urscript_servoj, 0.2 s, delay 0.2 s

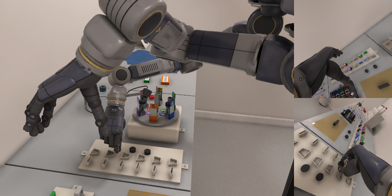R joints 16 57 -73 58 86 -66 -63, 523 15 69, 0 0 -100, -5 100 0, 9, tips 15 29 124, 16 62 125, 7 44 70, -9 40 62, -21 39 56. L joints -22 91 67 101 -58 -102 -69, 498 344 359, 0 0 -100, -100 0 0, 96, tips 15 12 123, 21 -106 124, 4 -106 125, -13 -107 122, -28 -104 102. Torso joints 697. Base. Camera 302 710 612, 16 -88 -44, -98 -18 1
servoj([0.2755, 0.9970, -1.2679, 1.0067, 1.4984, -1.1464, -1.1043]) # right
rq_move(232) # right
set_thumb([0.015, 0.029, 0.124]) # right
set_index([0.016, 0.062, 0.125]) # right
set_middle([0.007, 0.044, 0.070]) # right
set_ring([-0.009, 0.040, 0.062]) # right
set_little([-0.021, 0.039, 0.056]) # right
servoj([-0.3822, 1.5888, 1.1707, 1.7576, -1.0164, -1.7789, -1.2000]) # left
rq_move(0) # left
set_thumb([0.015, 0.012, 0.123]) # left
set_index([0.021, -0.106, 0.124]) # left
set_middle([0.004, -0.106, 0.125]) # left
set_ring([-0.013, -0.107, 0.122]) # left
set_little([-0.028, -0.104, 0.102]) # left
set_torso([0.697])
set_base([0.000, 0.000, 0.0000])

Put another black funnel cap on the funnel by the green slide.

servoj([0.5183, 1.0567, -1.2711, 1.2867, 1.5647, -1.3778, -1.1135]) # right
rq_move(255) # right
set_thumb([0.016, 0.042, 0.121]) # right
set_index([0.017, 0.050, 0.122]) # right
set_middle([0.007, 0.044, 0.066]) # right
set_ring([-0.009, 0.040, 0.059]) # right
set_little([-0.021, 0.041, 0.053]) # right
servoj([-0.3823, 1.5876, 1.1718, 1.7580, -1.0153, -1.7779, -1.2002]) # left
set_base([0.000, 0.000, 0.0002])
